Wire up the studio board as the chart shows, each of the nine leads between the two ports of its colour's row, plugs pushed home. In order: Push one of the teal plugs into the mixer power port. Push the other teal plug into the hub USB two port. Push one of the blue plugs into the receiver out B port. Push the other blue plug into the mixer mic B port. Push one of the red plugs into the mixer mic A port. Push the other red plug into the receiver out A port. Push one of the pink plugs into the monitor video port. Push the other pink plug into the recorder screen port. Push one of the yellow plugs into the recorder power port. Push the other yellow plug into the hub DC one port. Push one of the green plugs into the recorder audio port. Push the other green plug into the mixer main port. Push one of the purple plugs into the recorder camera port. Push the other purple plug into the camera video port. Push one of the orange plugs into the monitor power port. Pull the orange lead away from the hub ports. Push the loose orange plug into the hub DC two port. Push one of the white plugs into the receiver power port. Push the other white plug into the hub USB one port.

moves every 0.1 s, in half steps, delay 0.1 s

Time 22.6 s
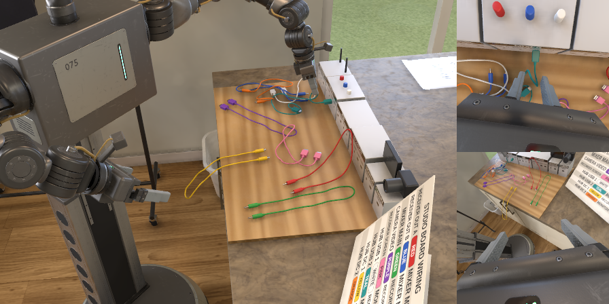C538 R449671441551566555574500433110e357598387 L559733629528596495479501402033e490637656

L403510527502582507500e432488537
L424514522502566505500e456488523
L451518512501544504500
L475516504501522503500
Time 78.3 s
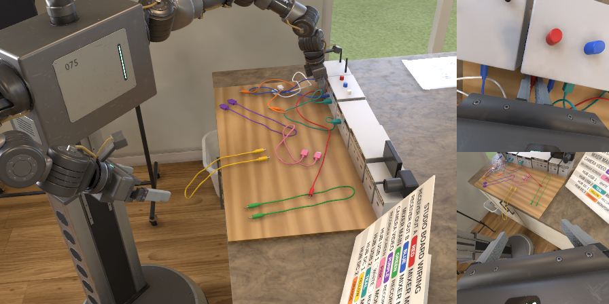C538 R449671441551566555574500432110e357598387 L574745646525597503507501400011e506641644

R504500501 L501498498499500497500
L495498496
R502500501
L494498498
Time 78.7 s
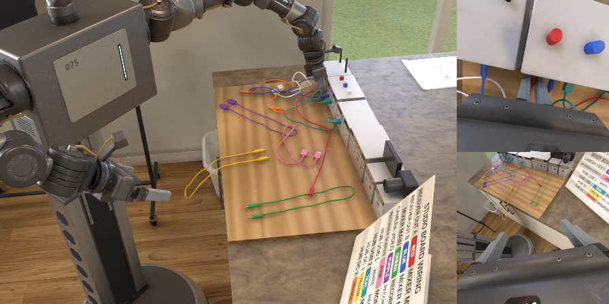C538 R449671442551566555574500432110e357598387 L574745646526597503508501400011e505641645

hold
hold
L495498496500502500500
hold
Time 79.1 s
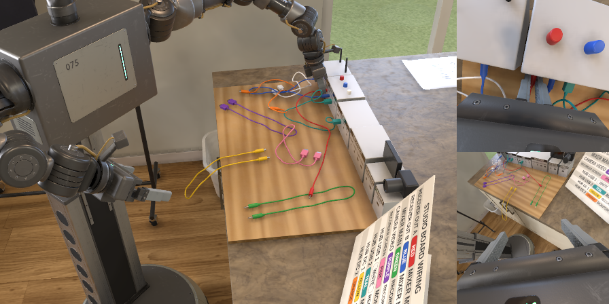C538 R449671441551566555574500432110e357598387 L574745646526596503508501400011e505641645

hold
L498498499500500500500 B500500500
hold
hold
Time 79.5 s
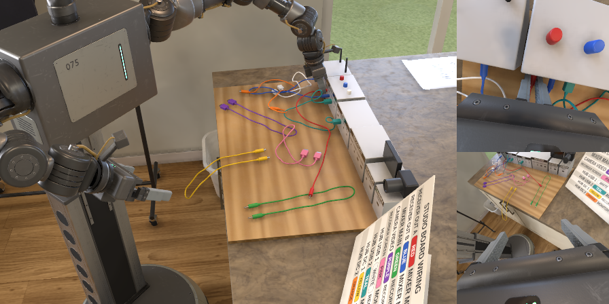C538 R449671442551566555574500432110e357598387 L574745646526596502507501400011e505641645

hold
L500500500
hold
hold
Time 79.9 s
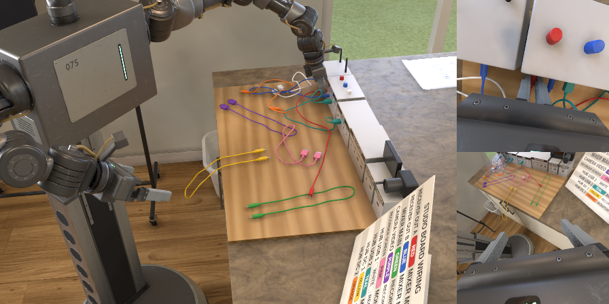C538 R449671441551566555574500432110e357598387 L574745646526596502507501400011e505641645

hold
L500500500500500500510
L500500500500500500508
hold
hold
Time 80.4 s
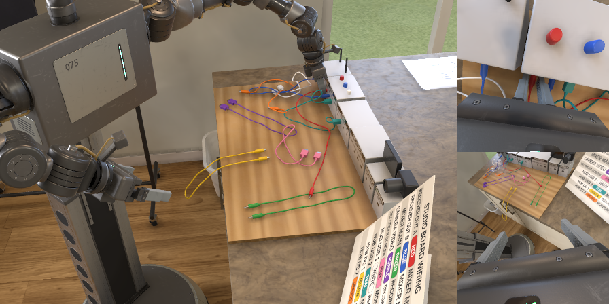C538 R449671441551566555574500432110e357598387 L574745646526596503507501400019e505641645

L498496499
L494486498
L491472497
L482452496
L473444493500504500508
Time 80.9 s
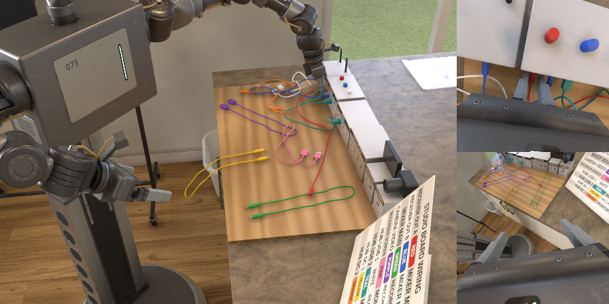C538 R449671441551566555574500432110e357598387 L573741645526596503507501400019e502638648

L469454474500512500500
L469474451499522502500
L474488417499538502500
L478498388499552502500
